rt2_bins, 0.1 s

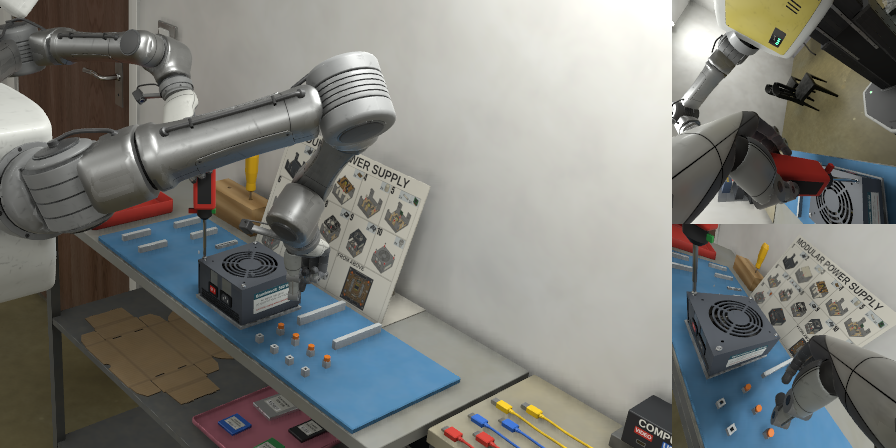R 567 -174 119, 0 1 -100, 88 48 0, 6, tips 17 35 122, 18 67 124, 7 47 81, -11 44 71. L 506 72 289, 31 -39 -87, 71 71 -6, 36, tips 14 -21 134, 25 -74 135, 7 -74 135, -10 -73 131. Base. Camera -435 -1270 922, 64 65 -41, 74 -67 9

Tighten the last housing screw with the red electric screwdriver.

0 128 128 128 128 128 128 239 128 128 128 128 128 128 128 128 128 128 128 128 128 128 128 128 128 128 203 128 129 128 128 128 128 128 128 128 128 128 128 128 128 128
